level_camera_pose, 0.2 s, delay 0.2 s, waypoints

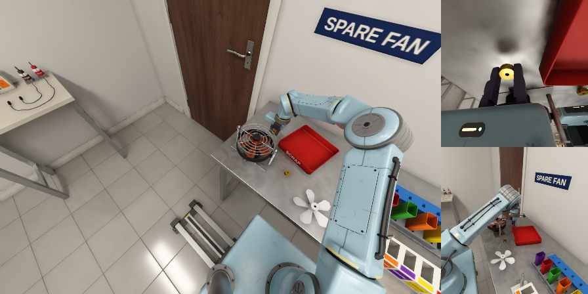R 283 625 511, -1 100 -1, 72 0 -70, 23. Camera 661, 0 83 56, 100 0 0
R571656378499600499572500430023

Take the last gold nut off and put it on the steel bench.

R571662378499600500570500428000
